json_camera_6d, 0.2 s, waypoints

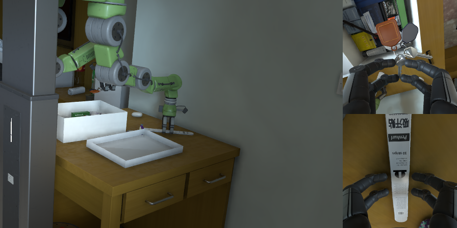R -22 93 2069, -11 96 25, 4 25 -97, 47, tips 18 -32 131, 18 31 131, -18 31 131, -18 -32 131. L -314 -115 2031, -5 95 30, -42 -29 86, 16, tips 18 16 130, 18 -16 130, -18 -9 130, -18 10 131. Base. Camera 603, 11 -96 -25
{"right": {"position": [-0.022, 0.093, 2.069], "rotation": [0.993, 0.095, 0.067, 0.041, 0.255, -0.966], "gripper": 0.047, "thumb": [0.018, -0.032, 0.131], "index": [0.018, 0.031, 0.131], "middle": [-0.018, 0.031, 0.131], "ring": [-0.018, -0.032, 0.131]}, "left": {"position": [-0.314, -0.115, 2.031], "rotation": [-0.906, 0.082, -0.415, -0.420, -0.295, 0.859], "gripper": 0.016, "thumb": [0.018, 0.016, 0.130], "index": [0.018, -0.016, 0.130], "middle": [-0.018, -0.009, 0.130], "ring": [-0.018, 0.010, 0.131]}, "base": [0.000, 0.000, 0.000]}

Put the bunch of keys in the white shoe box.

{"right": {"position": [-0.023, 0.095, 2.068], "rotation": [0.993, 0.094, 0.067, 0.041, 0.252, -0.967], "gripper": 0.047, "thumb": [0.018, -0.031, 0.132], "index": [0.018, 0.031, 0.131], "middle": [-0.018, 0.031, 0.131], "ring": [-0.018, -0.032, 0.131]}, "left": {"position": [-0.336, -0.085, 2.013], "rotation": [-0.780, 0.091, -0.619, -0.619, -0.261, 0.741], "gripper": 0.001, "thumb": [0.018, 0.012, 0.128], "index": [0.018, -0.010, 0.127], "middle": [-0.018, -0.001, 0.125], "ring": [-0.018, 0.001, 0.126]}, "base": [0.000, 0.000, 0.000]}
